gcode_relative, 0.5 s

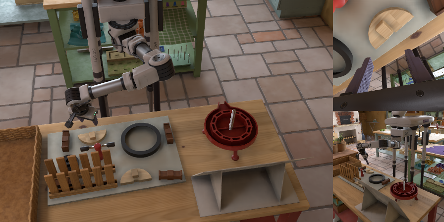R 546 -201 142, -27 13 -95, -44 -90 0, 55. Base. Camera 1698 -50 1439, -66 11 -74, 16 99 0

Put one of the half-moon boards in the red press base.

G91 G1 X18.0 Y2.0 Z-47.2 A1.5 B2.6 C27.4 S55.5
